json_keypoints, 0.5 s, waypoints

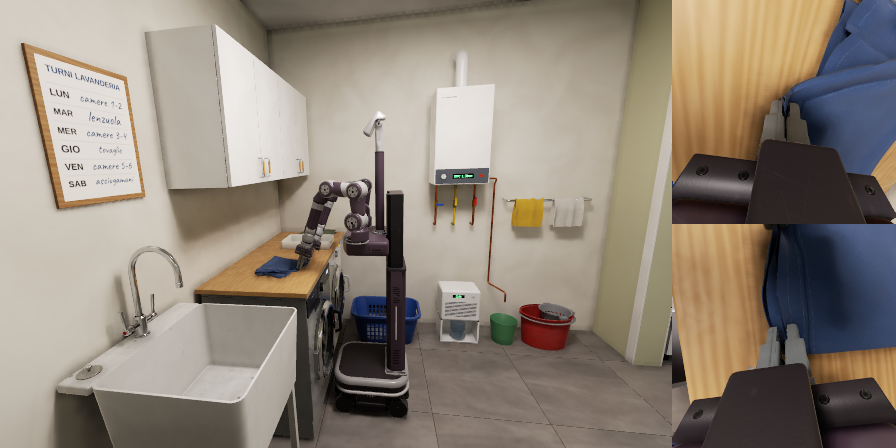R 393 -32 909, 27 53 -80, 95 0 32, 9. L 407 112 906, 32 7 -95, 95 -1 32, 6. Base. Camera -83 1735 1484, 16 -97 -19, -99 -15 -3
{"right": {"points": [360.7, -96.0, 1005.7, 379.6, -32.3, 904.8, 407.0, -32.4, 914.0]}, "left": {"points": [368.2, 103.6, 1019.8, 418.9, 111.6, 910.6, 394.1, 111.8, 902.2]}, "base": [0.0, 0.0, 0.000]}

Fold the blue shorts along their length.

{"right": {"points": [368.4, -96.8, 1005.2, 368.8, -32.8, 901.3, 411.6, -32.8, 910.8]}, "left": {"points": [378.2, 102.8, 1019.1, 421.1, 111.5, 906.0, 386.4, 111.8, 898.4]}, "base": [-0.1, 0.0, 0.000]}
